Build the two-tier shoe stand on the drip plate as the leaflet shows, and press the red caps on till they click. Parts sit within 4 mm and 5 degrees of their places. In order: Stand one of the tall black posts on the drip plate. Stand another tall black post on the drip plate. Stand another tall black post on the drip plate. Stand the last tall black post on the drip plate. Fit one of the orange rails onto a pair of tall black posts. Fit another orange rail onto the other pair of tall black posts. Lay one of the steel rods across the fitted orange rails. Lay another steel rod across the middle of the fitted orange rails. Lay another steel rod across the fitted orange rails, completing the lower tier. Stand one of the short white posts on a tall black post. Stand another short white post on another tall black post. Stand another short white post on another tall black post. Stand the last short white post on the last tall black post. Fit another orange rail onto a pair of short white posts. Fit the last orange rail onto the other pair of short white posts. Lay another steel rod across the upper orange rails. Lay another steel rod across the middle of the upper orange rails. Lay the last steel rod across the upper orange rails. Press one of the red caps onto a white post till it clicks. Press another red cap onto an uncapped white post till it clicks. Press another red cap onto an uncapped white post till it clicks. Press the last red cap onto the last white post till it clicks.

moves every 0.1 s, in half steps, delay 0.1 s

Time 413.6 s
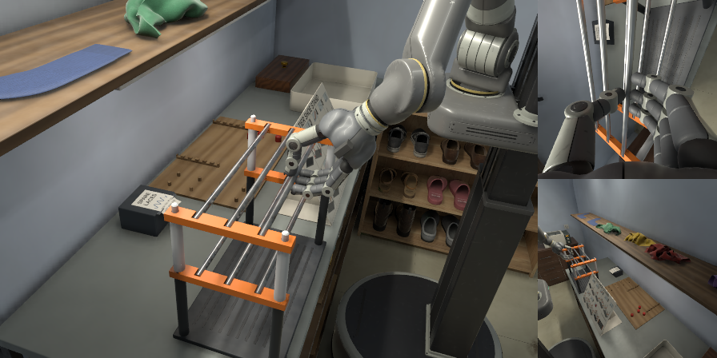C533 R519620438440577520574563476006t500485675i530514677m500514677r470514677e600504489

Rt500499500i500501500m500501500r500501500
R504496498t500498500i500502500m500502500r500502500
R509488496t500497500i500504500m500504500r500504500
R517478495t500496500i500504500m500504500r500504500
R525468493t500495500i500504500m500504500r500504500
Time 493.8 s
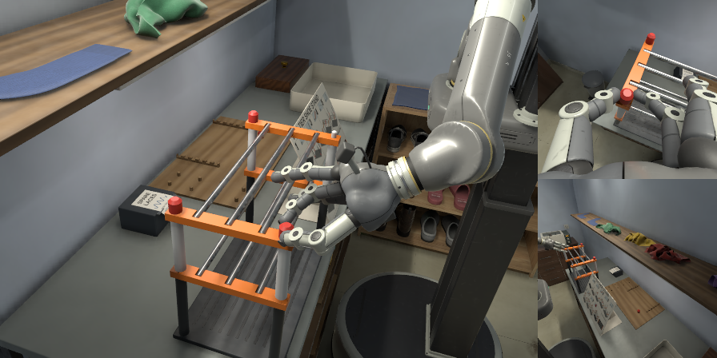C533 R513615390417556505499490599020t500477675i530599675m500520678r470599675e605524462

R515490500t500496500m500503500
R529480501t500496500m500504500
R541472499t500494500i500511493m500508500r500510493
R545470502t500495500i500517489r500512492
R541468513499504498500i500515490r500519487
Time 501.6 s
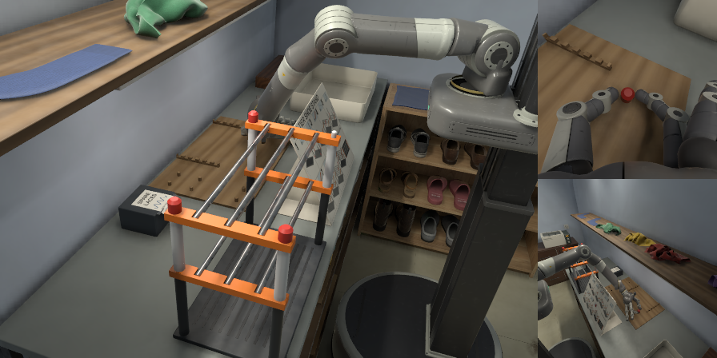C533 R500697630498564577599492509021t500476676i530623658m500521678r470625657e543575532

Rt500505498i500498502m500490496r500495504
Rt500509496i500494505m500483493r500493506
R500500500t500509496i500491507m500485494r500493506
R500498500t500510496i500490507m500484494r500492506
R500488500t500508497i500493505m500487495r500492506
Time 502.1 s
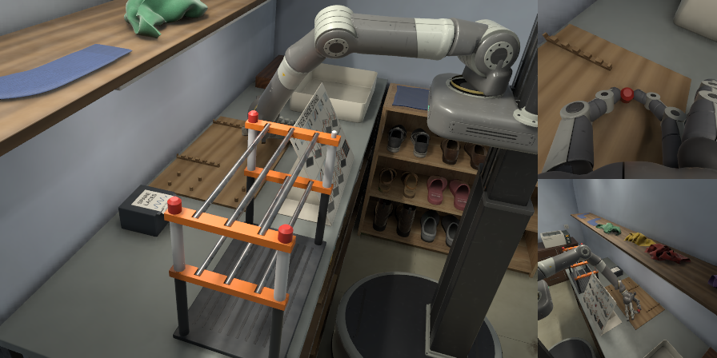C533 R500697630498564577599492509018t500478675i530614666m500519677r470618662e543575532

R500476500t500504499i500497502m500492498r500492506
R500468500t500503499m500494498r500492505
R500464500i500503498r500492505
R500466500
R500472500r500494503e503478492
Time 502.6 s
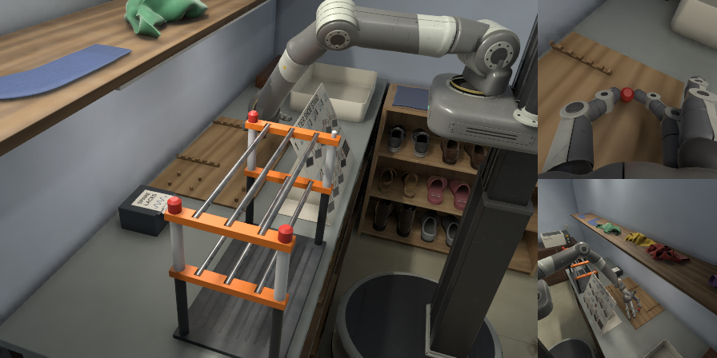C533 R500690630498564577599492509019t500477676i530605672m500520678r470606671e543567532

R500486500
hold
R501500502i500503498r500496502
hold
R502498499
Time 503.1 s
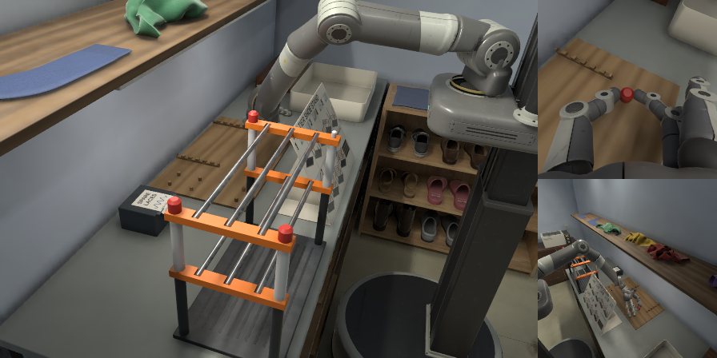C533 R500687630498564577599492509019t500477676i530607671m500520678r470600674e543566531

R500488489499498498500
R498474477498494496500
R499454459496490495500
R497438444495488493500
R497428434496486491500m500493497r500499500
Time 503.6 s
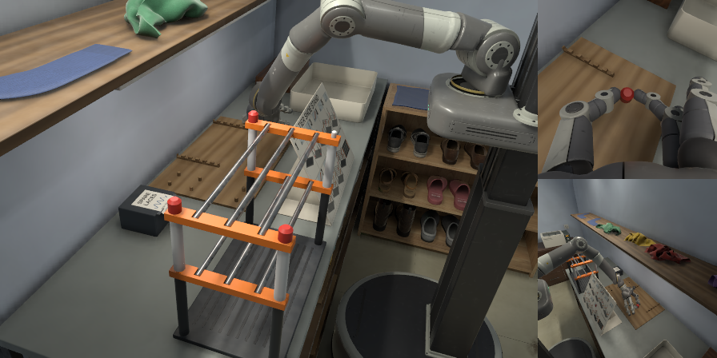C533 R500680623496565575598490515019t500477676i530608671m500520678r470598675e546555526

R499422428497484488500t500505498i500501499m500491497r500498501
R500420426496484491500t500507498m500489496r500498501
R500420426496484491500t500508497m500488496r500498501
R500420426498482490500t500509497i500502498m500486495e549416478
R500420426496482491500t500510496m500485494e553420481
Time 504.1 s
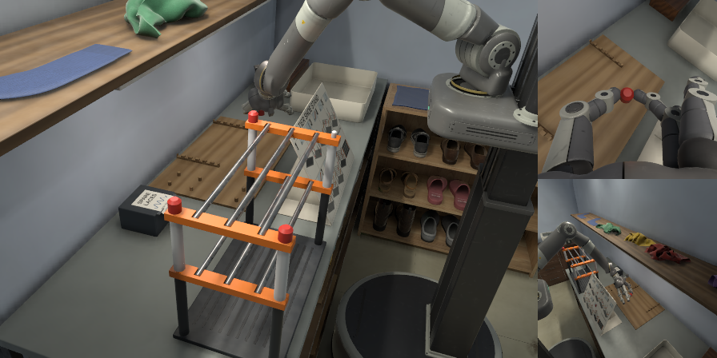C533 R499658603490569572593482531018t500477675i530604673m500519677r470596676e558530518

R503422422496484491500
R505426421497484493500t500511496m500484494r500499500
R508428420498482495500t500510497
R514432417498482495500
R521438414497484497500
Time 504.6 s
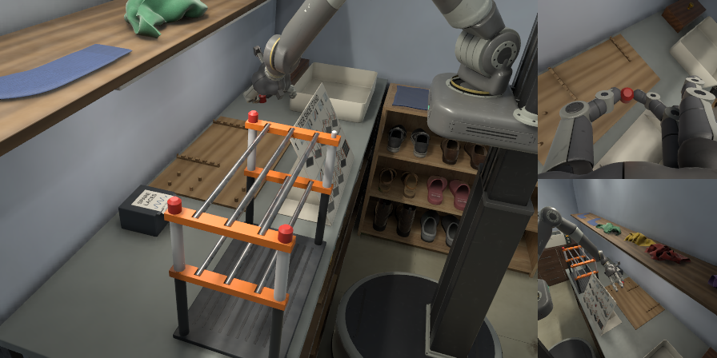C533 R501638581482572567585478547018t500478675i530602674m500519677r470594676e575510515

R527444412497484499500
R532450409498484501500
R537454410497486503500
R540458408497486503500
R540460408497486503500
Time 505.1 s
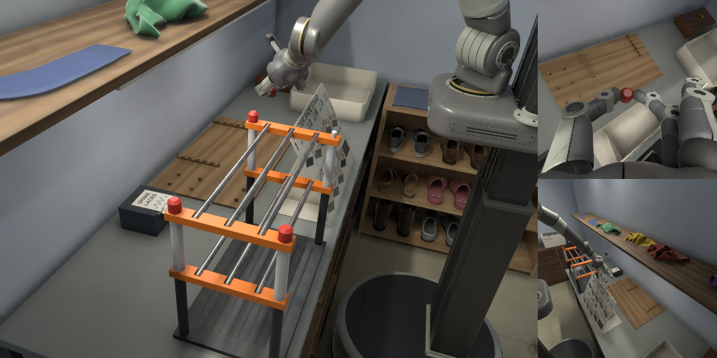C533 R509623556471573562577480560018t500478675i530602674m500519677r470594676e595496513

R540462408498486505500
R543462409498486505500
R545462408500486504500
R543464409501486506500
R542466407499486507500
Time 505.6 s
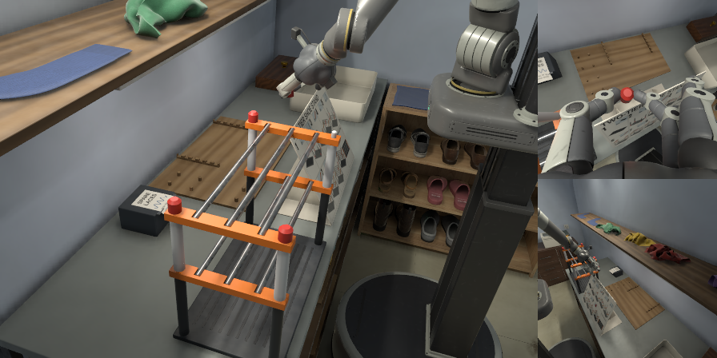C533 R521612530458572556568485571018t500478675i530602674m500519677r470594676e613489514

R544466406498486505500
R544466406501486506500
R544470406501486506500
R543474405501486506500
R543478405501486508500
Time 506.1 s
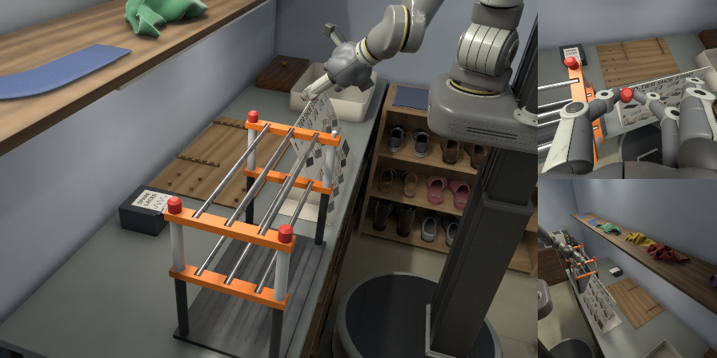C533 R533603504446569549558489580018t500478675i530602674m500519677r470594676e624486516

R540486412501486508500
R536500423502488505500
R528516440502490504500
R520530456500494504500t500507498i500506496m500489496
R512534473t500504499m500493498e494512461
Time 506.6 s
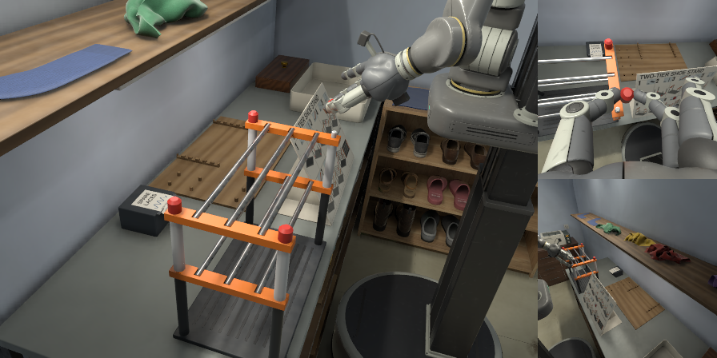C533 R542603484437564543550491586018t500478675i530602674m500519677r470594676e624487509

R505534487500498500500i500507496r500501500
R502524495r500502499
R501514502m500493498r500502499
hold
hold
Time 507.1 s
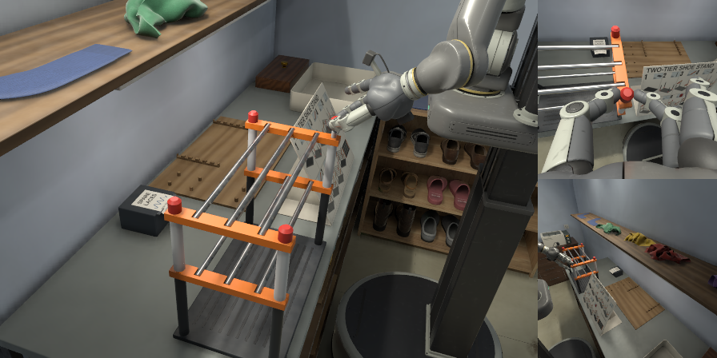C533 R543610481436564543549491587019t500477676i530606671m500520678r470596675e623489504

R500500500
hold
hold
R500506500501498502500i500503498r500501500
R500512500503498501500
R500516500
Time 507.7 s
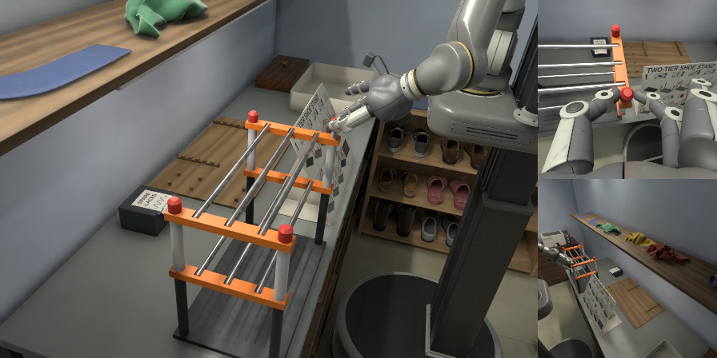C533 R543611481435563543548491587019t500477676i530608670m500520678r470598675e622490502

R500516500
R501520502
R501524502
R500516500
hold
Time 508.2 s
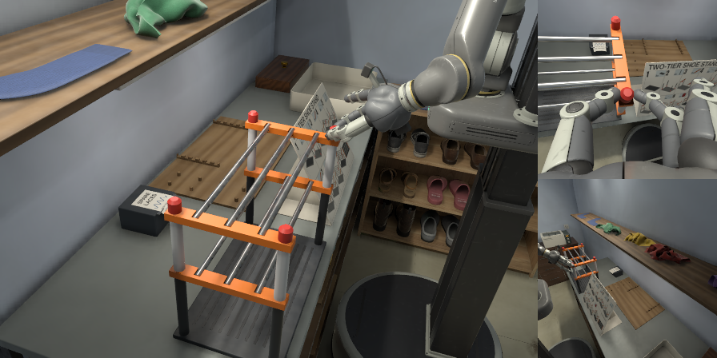C533 R543616481435563543548490587018t500478676i530609670m500520678r470598675e620492499

hold
hold
Rt500503499m500495498
Rt500501500m500498500
Rt500499500m500501500
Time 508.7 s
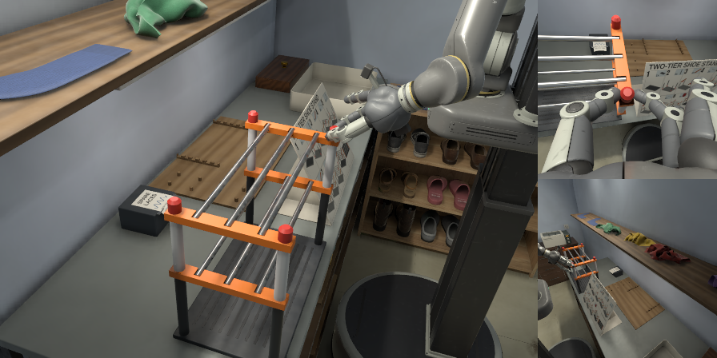C533 R543616481435563543548490587019t500477676i530609670m500520678r470598675e620492499

Rt500498500m500502500
Rt500496500m500503500
Rm500503500
Ri500503498m500503500r500505498
Rt500498500i500508494r500515491
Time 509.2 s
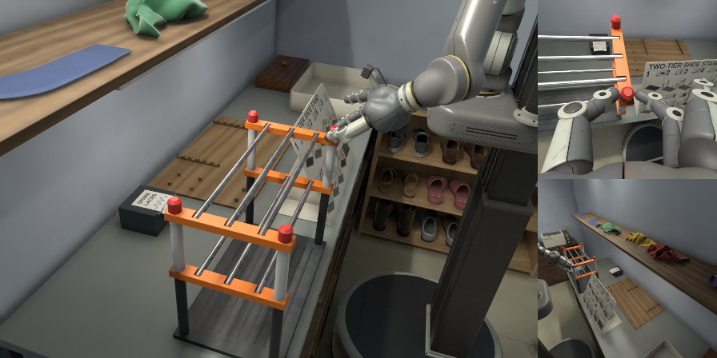C533 R543616481435563543548490587027t500474676i530610669m500524678r470599675e620492499

R500498500i500511492m500502500r500518489
R500486500i500510492r500516489
R500472500i500509492r500513490
R501466502r500509493
R499468503i500504496r500506495
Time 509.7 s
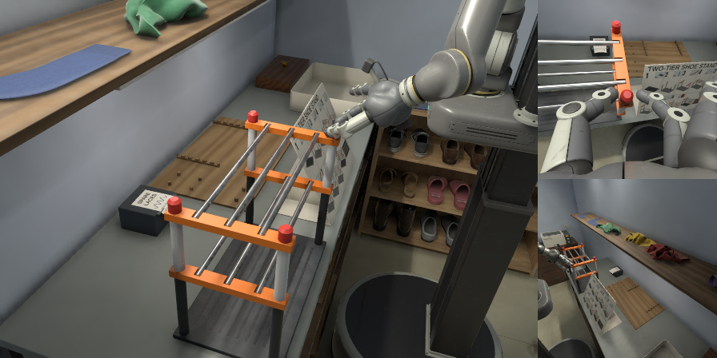C533 R543611481435563543548491587029t500473676i530622659m500525678r470621660e622490502

R498480501
Rr500501499
hold
hold
Rt500504500m500496500
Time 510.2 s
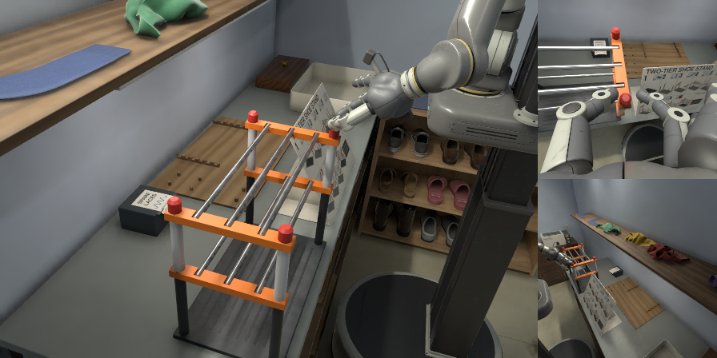C533 R543609481435563543548490587029t500473676i530624657m500525678r470625657e623489504

Rt500505500m500495500
Rm500495500
Rt500505500m500495500
Rt500505500m500495500
Rt500505500m500495500
Rt500505500m500495500
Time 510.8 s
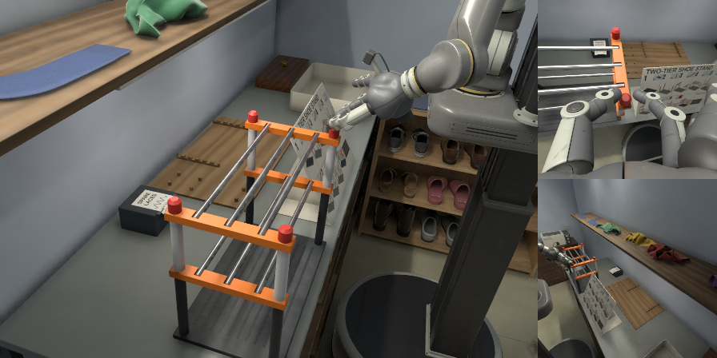C533 R543609481435563543548490587015t500480676i530624657m500518678r470625657e623489504

Rt500505500m500495500
Rt500505500m500495500
Rt500505500m500495500
Rt500505500m500495500
Rt500505500m500495500
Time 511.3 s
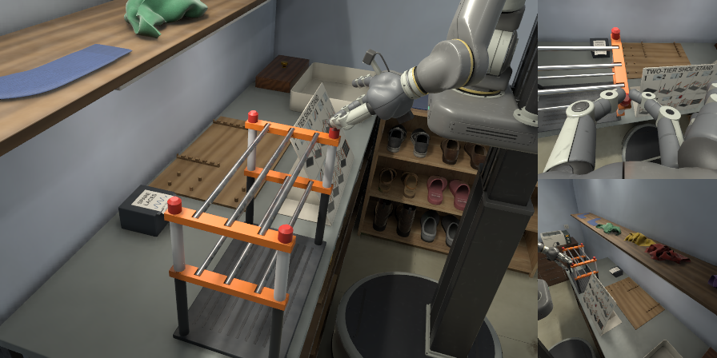C533 R543609481435563543548490587001t500486676i530624657m500511678r470625657e623489504

Rt500501500m500498499
R500508500t500510495i500497503m500483492r500497503
R500514500t500516492i500493506m500475487r500493506
R500516500t500510496i500493506m500484493r500493506
R500514500t500503499i500492506m500494498r500492506
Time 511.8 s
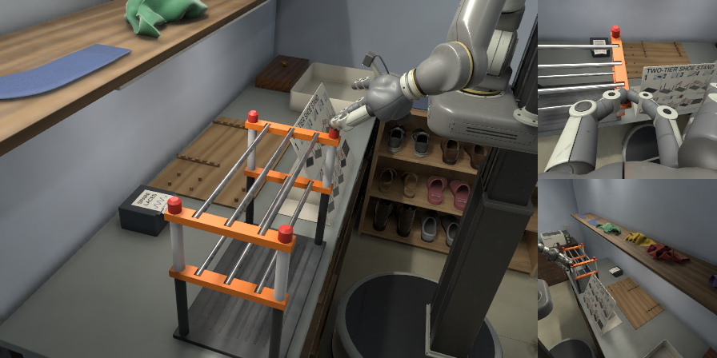C533 R543611481435563543548491587000t500490675i530620660m500507677r470621661e622490503

R503516501t500514493i500492506m500477488r500492506
R501520502t500528484i500492506m500458471r500492506
R500520500t500537475i500492505m500446455r500492505
R501514502i500492505r500492505
R501498502i500492505r500493504
